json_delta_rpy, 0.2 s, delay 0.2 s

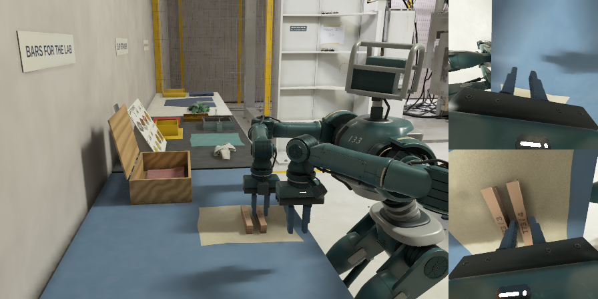R 418 60 39, 1 -1 -100, -100 2 -1, 26. L 371 312 111, 1 0 -100, 100 0 1, 26. Base. Camera 633 1145 563, -9 -96 -28, -100 9 0

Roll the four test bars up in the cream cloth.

{"right": {"position": {"x": 6.6, "y": 0.1, "z": 1.2}, "rotation": {"roll": 0.0, "pitch": -0.1, "yaw": 0.2}, "grip": 0.51}}
